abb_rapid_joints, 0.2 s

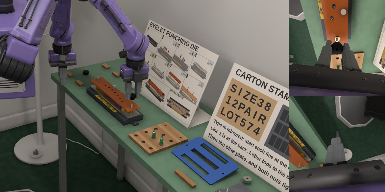R joints 154 -9 60 127 -22 -42 2, 240 40 127, 0 0 -100, -100 -8 0, 0. L joints 115 -6 56 76 -32 -77 3, 483 -83 113, 0 0 -100, 100 9 0, 26. Torso joints 709. Base. Camera 80 -1436 902, 28 83 -49, 96 -27 8
T_ROB_R: MoveAbsJ [153.7,-8.7,60.2,127.5,-21.7,-41.8,2.3], vmax, fine, tool0;
T_ROB_R: g_MoveTo 0.0;
T_ROB_L: MoveAbsJ [114.7,-6.0,56.3,76.0,-32.3,-76.6,2.7], vmax, fine, tool0;
T_ROB_L: g_MoveTo 26.1;
Set_torso [708.6];
Set_base [0.0,0.0,0.0];

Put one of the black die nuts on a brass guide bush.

T_ROB_L: MoveAbsJ [112.7,-6.9,54.8,75.5,-34.1,-74.1,2.1], vmax, fine, tool0;
T_ROB_L: g_MoveTo 20.2;
Set_base [-0.1,0.0,0.0];
